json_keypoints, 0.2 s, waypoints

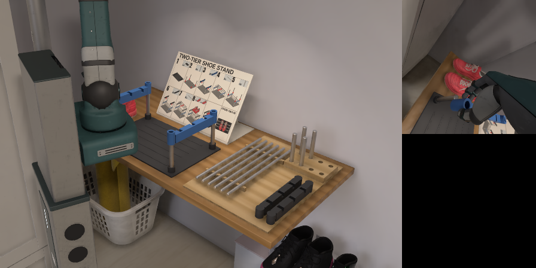R 183 365 194, 21 -12 -97, 0 99 -12, 23, tips 14 25 124, 24 60 125, 7 66 126. Base. Camera -290 -1240 929, 43 76 -48, 88 -48 2
{"arm": {"points": [157.9, 378.9, 310.3, 182.9, 343.2, 196.5, 183.1, 385.9, 191.2], "thumb": [14.4, 24.9, 124.1], "index": [24.0, 60.3, 125.3], "middle": [6.5, 65.7, 125.6]}, "base": [0.0, 0.0, 0.000]}

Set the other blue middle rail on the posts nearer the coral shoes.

{"arm": {"points": [157.2, 384.9, 311.4, 181.4, 357.8, 196.3, 181.5, 384.1, 193.1], "thumb": [16.3, 35.4, 122.2], "index": [22.6, 55.4, 124.2], "middle": [6.1, 58.6, 123.4]}, "base": [0.2, 0.0, 0.000]}
